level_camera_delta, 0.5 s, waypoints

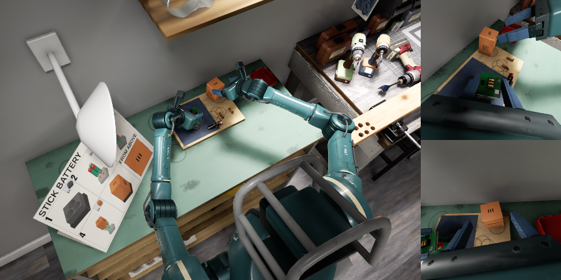R 90 1021 800, -51 64 57, 74 -1 67, 84. L -24 1039 681, 47 65 60, 79 -1 -62, 46. Base. Camera 2014, 3 88 47, 100 -4 0

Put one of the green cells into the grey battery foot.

R500499500 L505497503499499499496
